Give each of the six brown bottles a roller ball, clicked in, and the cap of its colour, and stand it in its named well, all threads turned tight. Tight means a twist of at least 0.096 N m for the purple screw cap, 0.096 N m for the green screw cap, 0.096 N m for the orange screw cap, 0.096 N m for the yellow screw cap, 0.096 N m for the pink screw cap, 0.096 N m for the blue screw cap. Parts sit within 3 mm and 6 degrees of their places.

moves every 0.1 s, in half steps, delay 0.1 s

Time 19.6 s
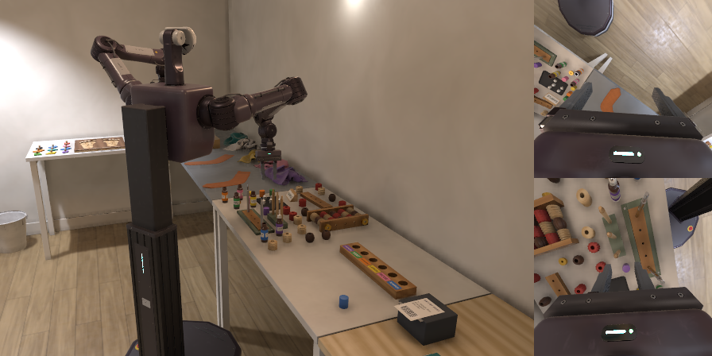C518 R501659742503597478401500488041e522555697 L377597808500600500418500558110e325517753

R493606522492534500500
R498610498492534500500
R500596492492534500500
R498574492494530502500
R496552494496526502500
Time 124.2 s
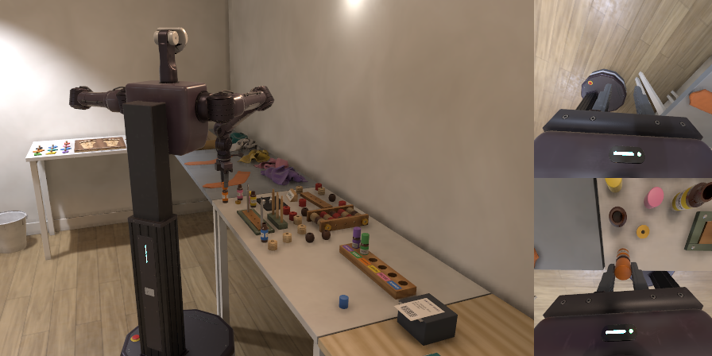C518 R447684793500600500536500407028e494570756 L343661816500600500571500571040e286572774

R502510494500618500500
R502510494500620500500
R502510494498620500500
R502510494498620500500
R500510494498618500500
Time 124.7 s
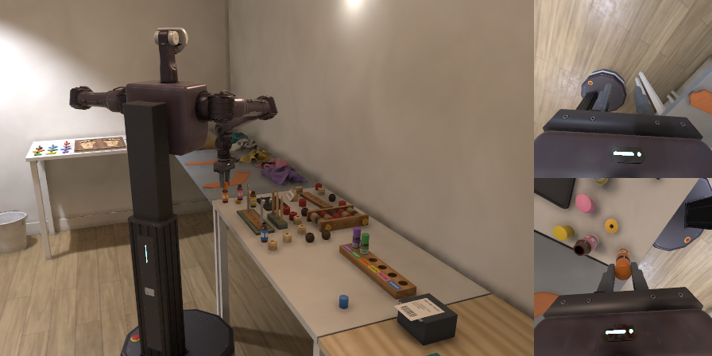C518 R447684793500600500433500426028e498581752 L343661816500600500571500571040e286572774

R500510494498618500500
R500510494498620500500
R502510494500620500500e498524494
R502510494500620500500e496510500
R502510494498620500500e494502504
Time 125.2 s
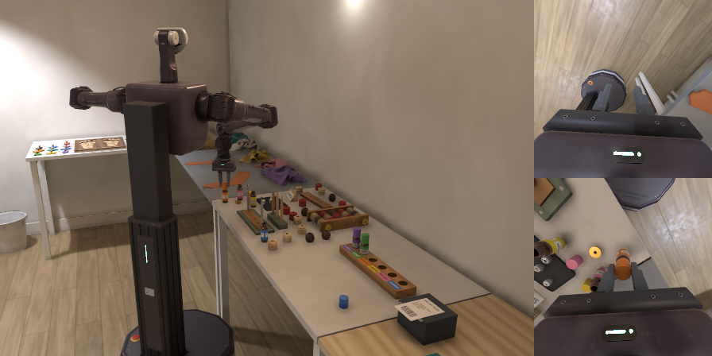C518 R446684793500600500404500527028e499589749 L343661816500600500571500571040e286572774

R502510496498620500500e496504502
R502510496498618500500e496504502
R502510496500618500500e496512500
R502510496500620500500e496508500
R502510496500620500500e496508500
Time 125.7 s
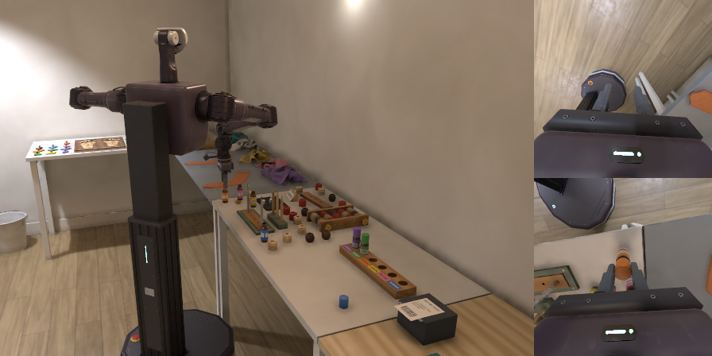C518 R446684793500600500483500599028e499589749 L343661816500600500571500571040e286572774

R502510496500620500500e496504502
R502510496500618500500e498500502
R502510496500618500500e498506500
R502510496500620500500e496504502
R502510496500620500500e498510498
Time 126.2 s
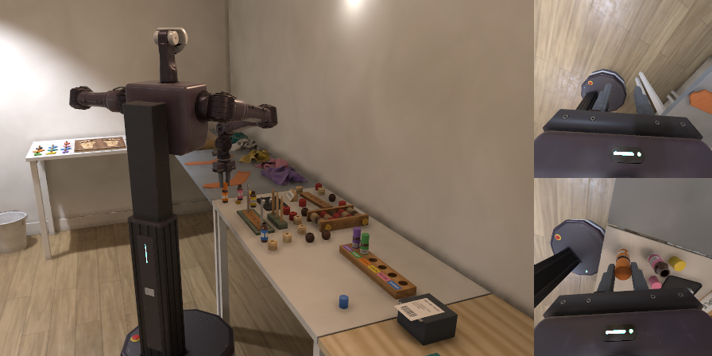C518 R446684793500600500581500558028e499589749 L343661816500600500571500571040e287572774

R502508496500610500511e498522494
R502504498500570500500
R502500500500518500500
R500498500502454500500e493472514
R500498498502406500500e493450520
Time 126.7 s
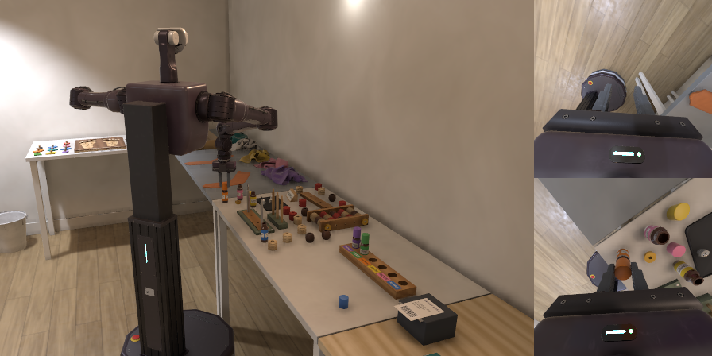C518 R447684793500600499599500488028e499591748 L343661816500600500571500571040e286572774

R500498496500386500500
R500498496500382500500
R500498496502382500500
R502500496500384500500
R502500496500384500500
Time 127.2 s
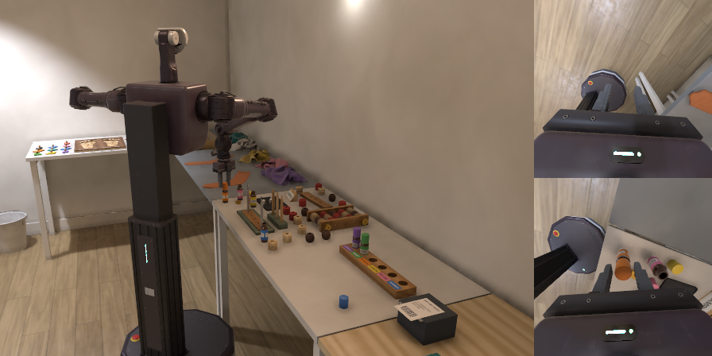C518 R446684793500600500562500579039e498581752 L343661816500600500571500571040e286572774

R500498498500382502500
R500498496500382500500e483466513
R502498496502382500500 Le502498504
R502498496500382500500
R500498498500384500500
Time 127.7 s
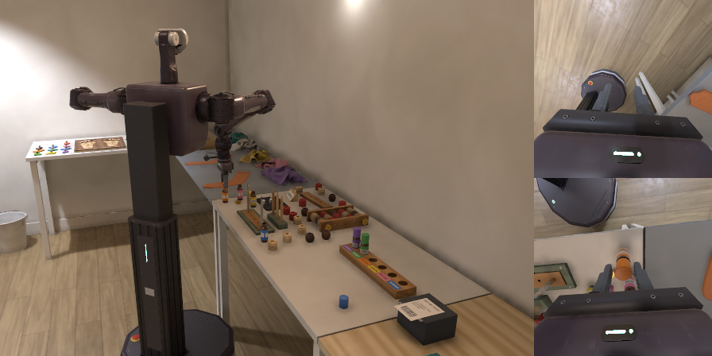C518 R446684793500600500456500590039e494572755 L343661816500600500571500571040e286572774

R502502498500384500500e473466513
R502500498500382502461
R502498498500382502500e482480507
R500498496502390500500e496498502
R502498496502432500500e506508498
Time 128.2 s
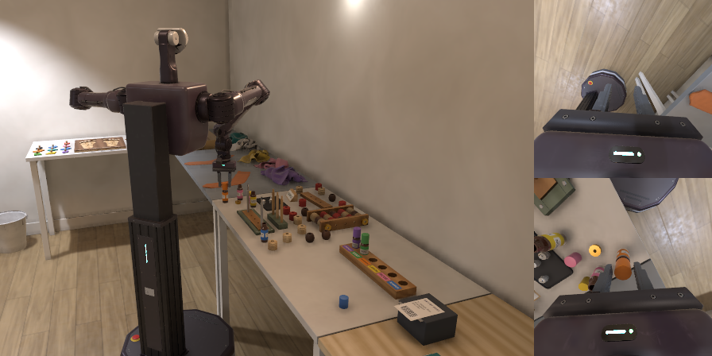C518 R447684793500600499400500500032e488563758 L343661816500600500571500571040e286572774

hold
R502500498500496500500
hold
hold
hold
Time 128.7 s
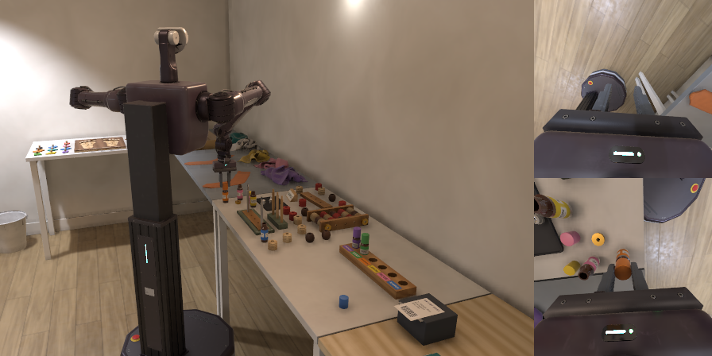C518 R447684793500600500405500469028e489564758 L343661816500600500571500571040e286571774

hold
R500504496
R500508494500510500500e506526498
R500510494498550500500e522546493
R500510494498594502500e524552489
R500510494500614502500
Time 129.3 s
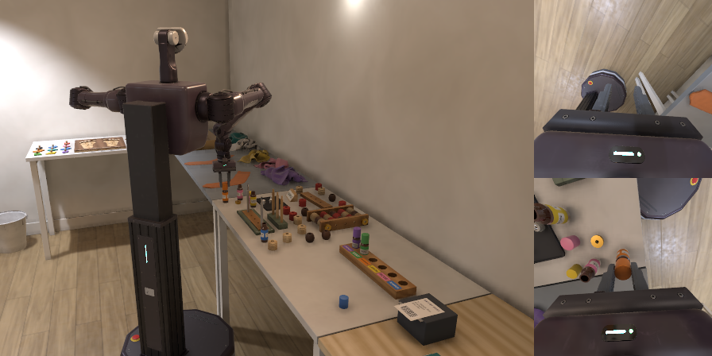C518 R447684793501600500401501485027e491568757 L343661816500600500571500571040e286572774

R500510494500620500500
R500510494498620500500
R500510494498618500500
R500510496500620500500e506540490
R500510496500620500500e504532492
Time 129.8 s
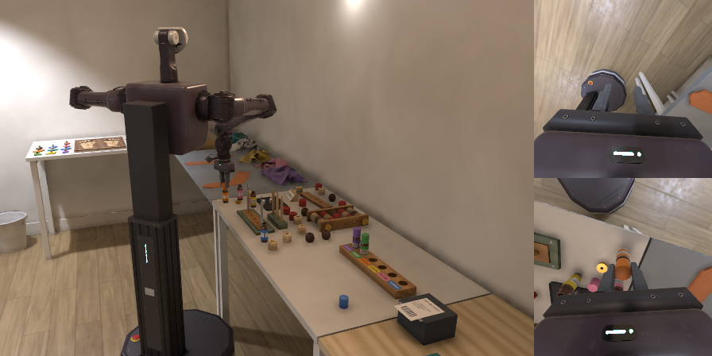C518 R447684793500600500442500581027e497579753 L343661816500600500571500571040e286571774

R502510496498618500500e500530494
R502510496498620500500e500534492
R502510494500620500500e502534490
R502510494500620500500e503536488
R502510496500620500500e500532490
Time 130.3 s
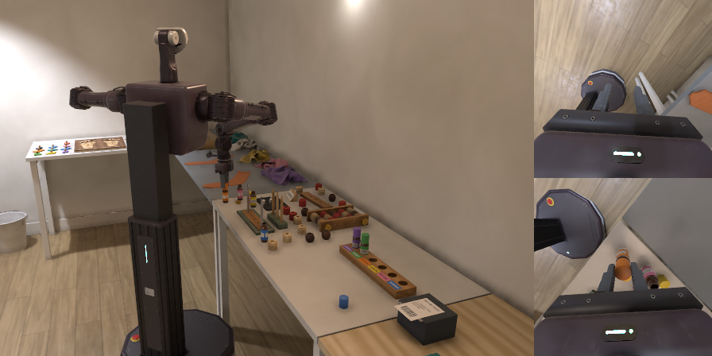C518 R447685793501600500548500588027e499586750 L343661816500600500571500571040e286572774

R502510496498620500500e498522494
R502510496498620500500e496508500
R500510496500612500512e498510498
R500504496500570502500
R500500498500516502500
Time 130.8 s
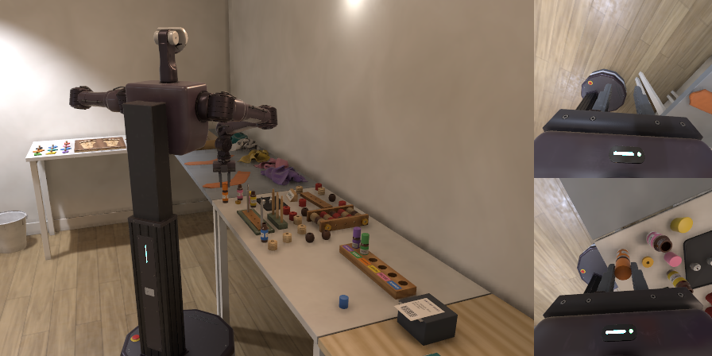C518 R447685793501600500600499497027e499590749 L343661816500600500571500571040e286571774

R500498500500454502500
R500498498500406500500
R500498496502386500500e493468514
R500498496500384502500
R502498498500384500500
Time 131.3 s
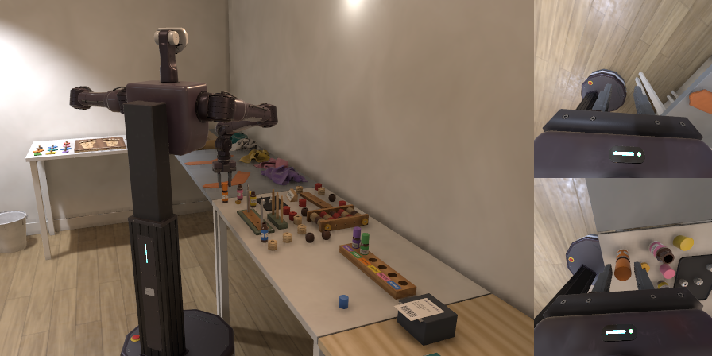C518 R446685793500600500590500544039e499587750 L343661816500600500571500571040e286571774

R502500498502382500500e487470515
R500498498502382500500
R500498496500382500500
R500498496500382500500e483466515
R500498496500382500500 Le502500504
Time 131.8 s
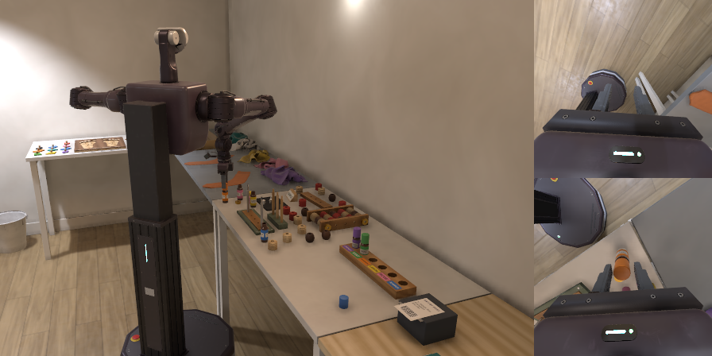C518 R446685793500600500500500600039e497578753 L343661816500600500571500571040e286571774

R502498496500384500500
R502498498500382502500
R502500496500382502500e473468513
R502500498502382500500
R502500498502384500500
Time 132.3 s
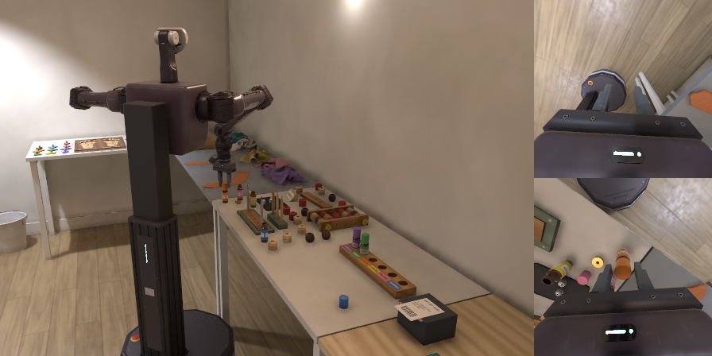C518 R447685793500600499410500543039e491567757 L343661816500600500571500571040e286572774

R502498498500382500500e488490505
R500498496500382500500e496498502
R502500496500382502460e500498500
R502498498500384502500e500504500
R502498500502392500500e502506500
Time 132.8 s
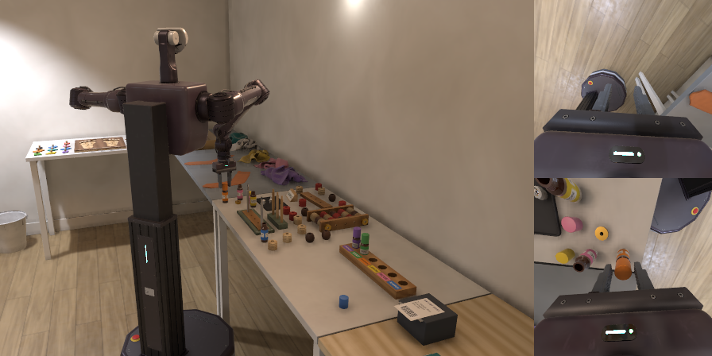C518 R447685793500600500422500437039e488563758 L343661816500600500571500571040e286572774

R500500498502432500500
R500498496500476500500
hold
R500500498500500500500
hold
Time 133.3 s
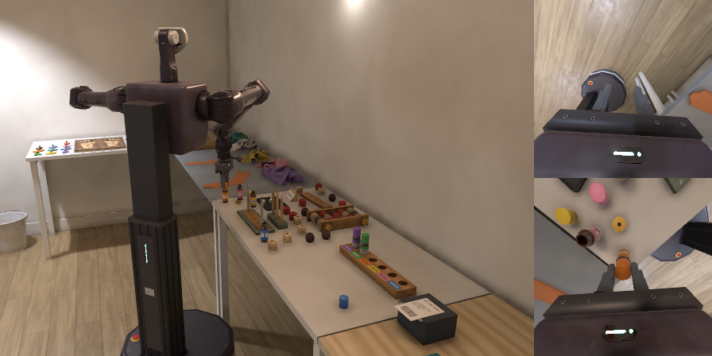C518 R447685793500600500464500407028e488563758 L343661816500600500571500571040e286571774

hold
R502504496e506514498
R502508494500508500500e510530496
R502510494498550500500e518542493
R502510494498594500500
R502510494500614500500
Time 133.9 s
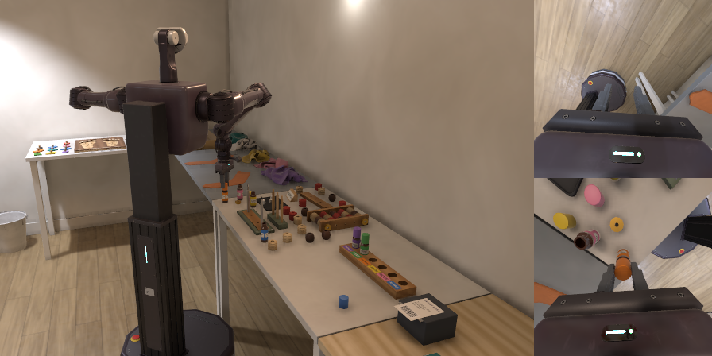C518 R447685793500600500450500413028e491567757 L343661816500600500571500571040e286571774

R502510494500618500500
R504512494498620500500
R504516494498620500500
R504520492498620498500
R504524492498620498500e500546492
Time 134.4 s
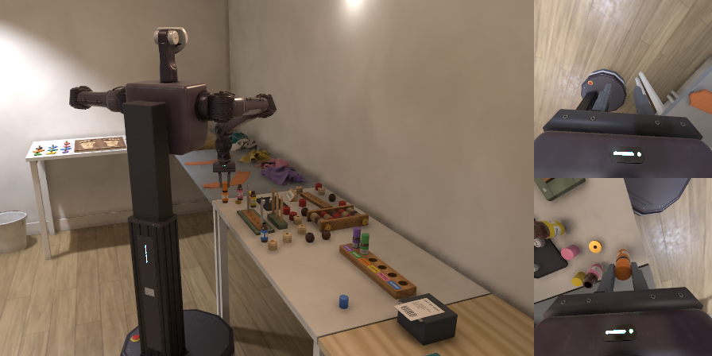C518 R447685793500600500400500505028e497578753 L343661816500600500571500571040e287571774

R506526490498620498500e498538494
R506530490498620498500e496540494
R506534490498620498500e498544490
R506534490498620498500e496544490
R506534490498620498500
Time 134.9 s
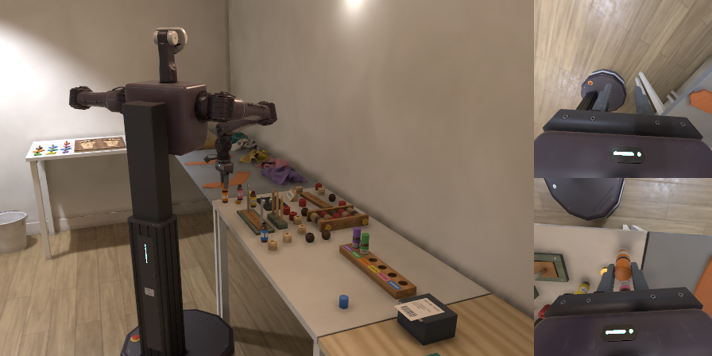C518 R446686793500600500461500592029e498587750 L343661816500600500571500571040e287572775

R506532490498620500500
R506530490498620500500e497538488
R506532490496620498500e492516500
R506532490496620498500e492520498
R506532490498620498500e494516498
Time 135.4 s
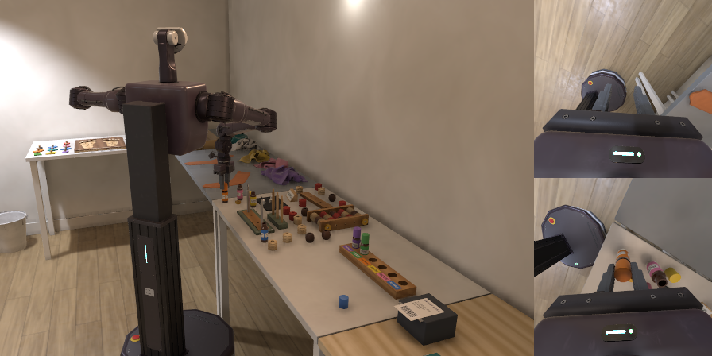C518 R446687793500600499567500575028e499593748 L343661815500600500571500571040e287571775

R506534490498620498500e494520496
R506534490498612498500e494530492
R507534488498572498500
R506534490498528500500
hold
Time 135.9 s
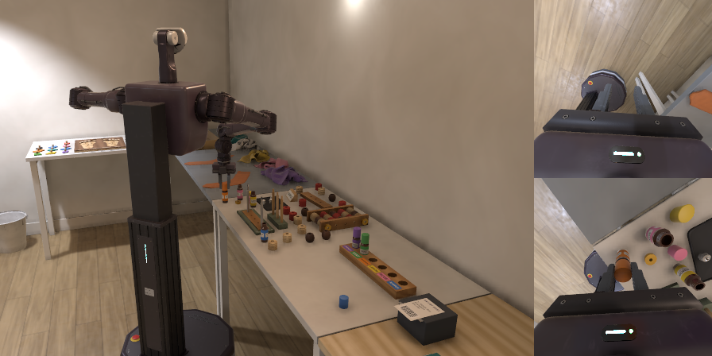C518 R446687793500600499599500489028e498596747 L343661815500600500571500571040e287572775

hold
R506510490e500494502
R506486490e506470508
R506452490e507446514
R506422492500498500500e513422513
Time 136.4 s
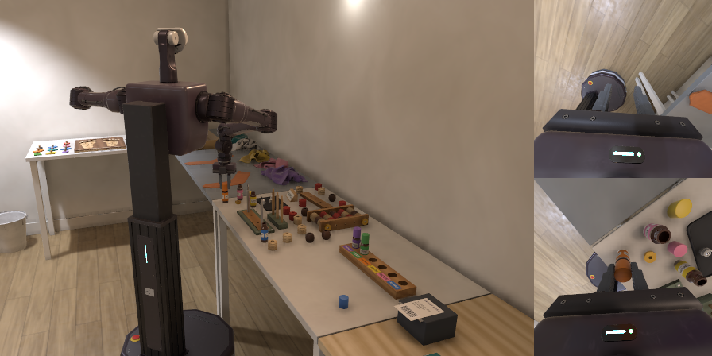C518 R447686792500600498599500486028e499593747 L343661816500600500571500571040e287572775

R522410489e522408503
R545410486500498500500e530398489
R571426481500496500500e543408466
R589448478e550424450
R599468474500498500500e549450442
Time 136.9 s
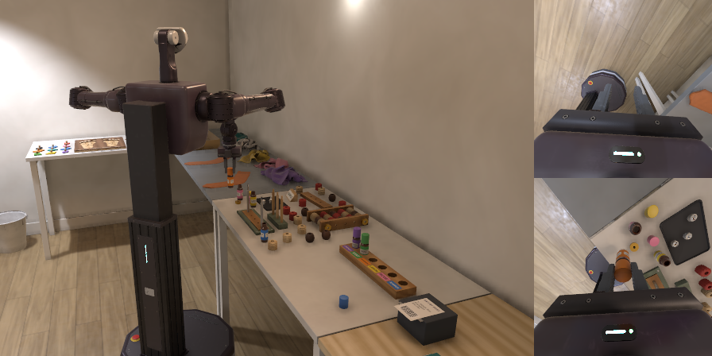C518 R456664789500600499599499488028e508569744 L343661816500600500571500571040e286572774

R601480474502496500500e549474436
R599490474e547490432
R595494476500496500500e537492439
R579502479
R559506484500498500500
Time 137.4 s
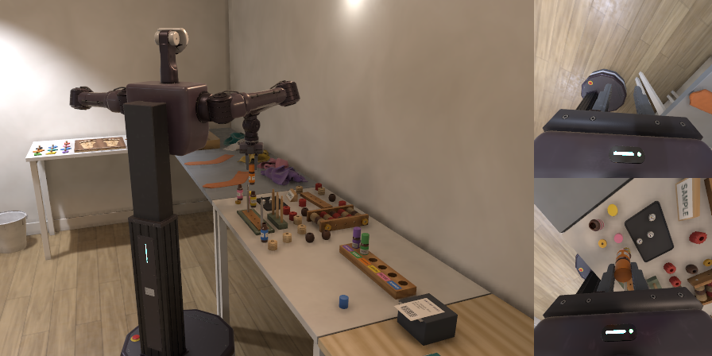C518 R483659782500600500600500491028e521561726 L343661816500600500571500571040e286572774

R530506491
hold
R500500496
hold
B500499499
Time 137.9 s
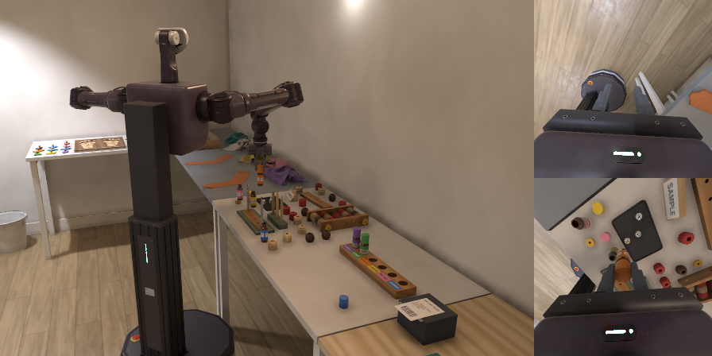C518 R491660780500600500600500492028e523561721 L343661816500600500571500571040e286572774

B499495493
B497488481
R504500496 B494479466
B492471453
B490464443
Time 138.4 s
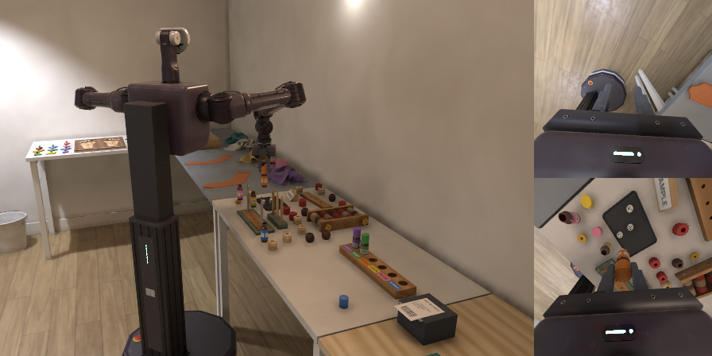C518 R498660772500600499599500487028e528561710 L353661816501600500575500567040e295572777

B488459436
B487456431
B486455428
B486455427
B486457430
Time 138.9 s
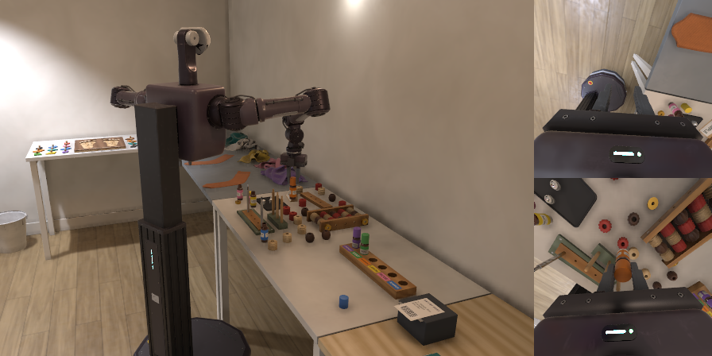C518 R531660727499600500593500463028e543561661 L401661806500600500589500546040e333572783

B488460436
B490465444
B492472454
B494480467
B497488481
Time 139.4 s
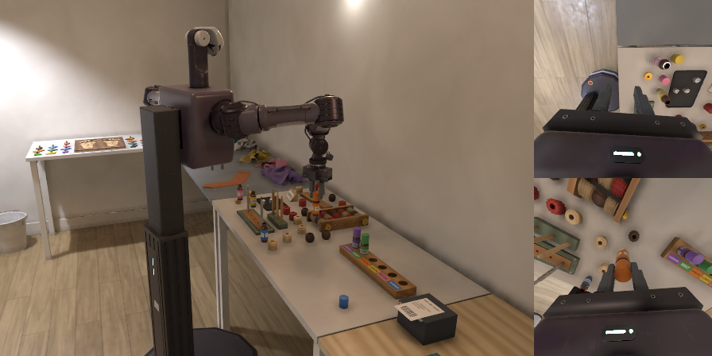C518 R549660679499600500582501442028e546561613 L441660786500600500597500524040e370572780

hold
hold
hold
hold
hold
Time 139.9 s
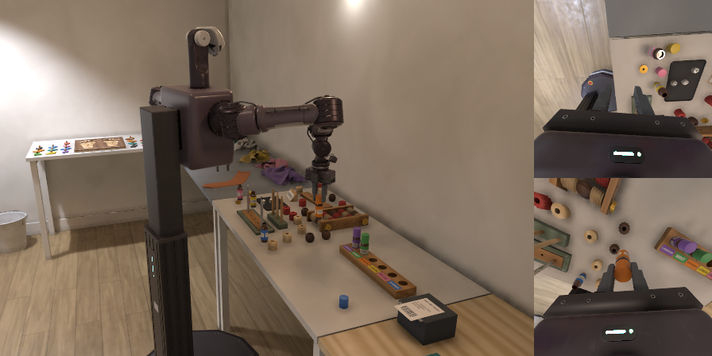C518 R550660674500600500580500440028e545561606 L445661784500600500598500521040e375572779

hold
hold
hold
hold
R515486479
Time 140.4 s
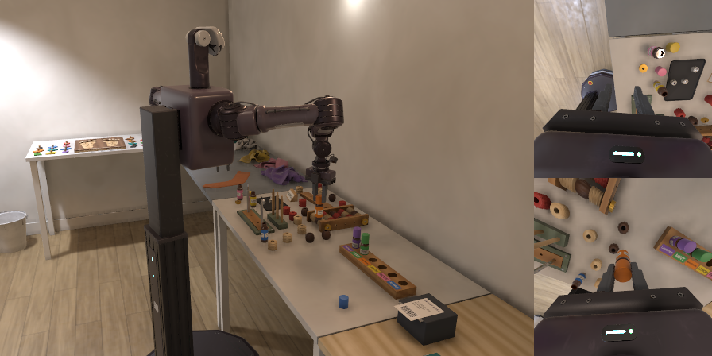C518 R551660673499600500580500440028e545561606 L445661783500600500598500521040e375572779

R536472453502498498500
R555466430504496498500
R568466413504494498500
R574466407504496496500e471492423
R576468407504496496500e471494435
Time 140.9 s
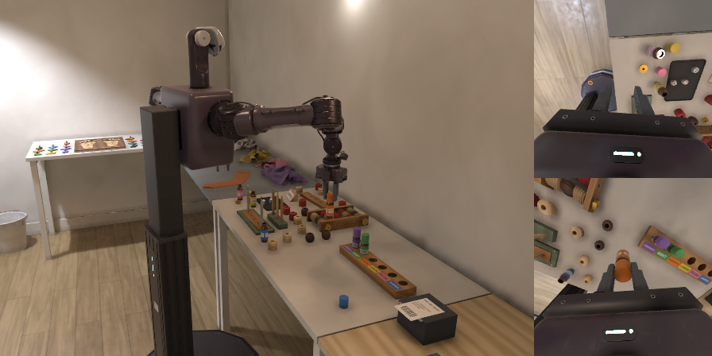C518 R562654659501600502581501442028e541560591 L445661783500600500598500521040e375572779

R576472409504494496500e472502445
R574480409e476506455
R576496407502496496500e481510467
R574516411504494496500e487512477
R561550423504494496500
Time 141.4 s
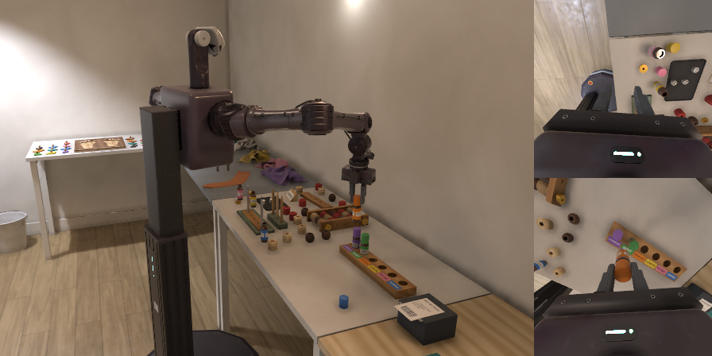C518 R582648634503600506584501445028e533561576 L445661783500600500598500521040e375572779

R547578442504494496500
R526590465504496496500
R511586486504496496500
R500568498504496496500
R496546502504496498500
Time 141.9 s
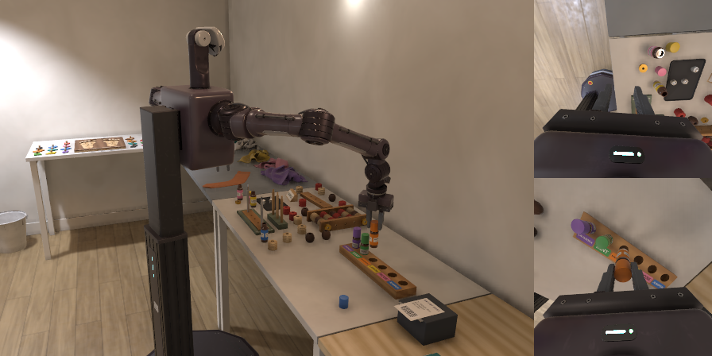C518 R594668620505599510586501450028e533567575 L446661783500600500598500521040e375572779

R496524502502498498500
hold
hold
hold
hold
